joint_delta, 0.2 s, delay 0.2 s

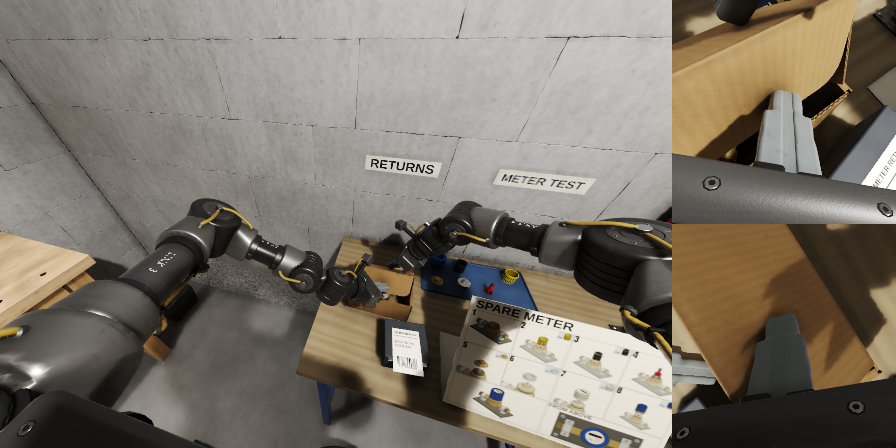R joints 89 15 -109 74 -42 6 -94, 646 -36 167, 19 44 -88, 92 -39 1, 0. L joints 79 21 -120 101 2 -33 -89, 572 -20 143, 54 -63 -56, -76 -66 0, 0. Torso joints 846. Base. Head 14 39. Camera 133 21 733, 75 19 -63, 25 -97 0

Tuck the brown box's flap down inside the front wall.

R497500500505499498502500 L496501500500510497494500 B500500500
